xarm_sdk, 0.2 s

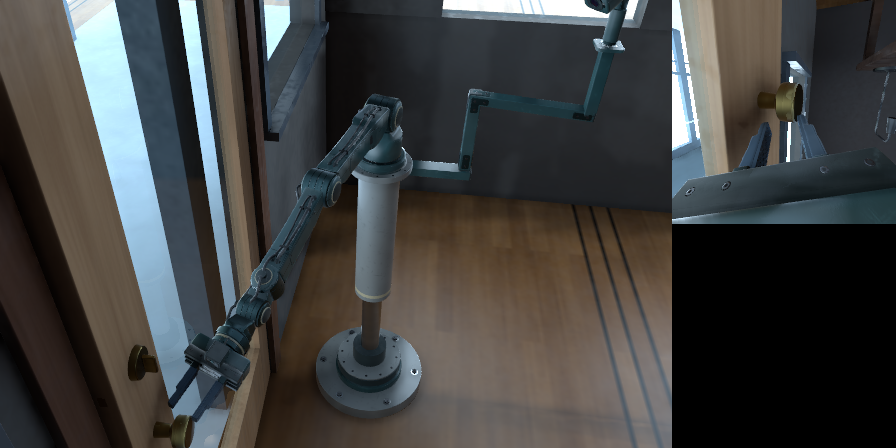R 845 -254 921, 94 -31 -17, 26 93 -25, 37. Camera 1438 91 1819, -78 -11 -62, -15 99 0
arm.set_servo_cartesian([844.7, -254.4, 920.7, -123.7, 72.5, -140.7])
arm.set_gripper_position(289)

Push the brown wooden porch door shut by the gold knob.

arm.set_servo_cartesian([843.6, -261.2, 919.4, -123.6, 72.4, -140.7])
arm.set_gripper_position(287)
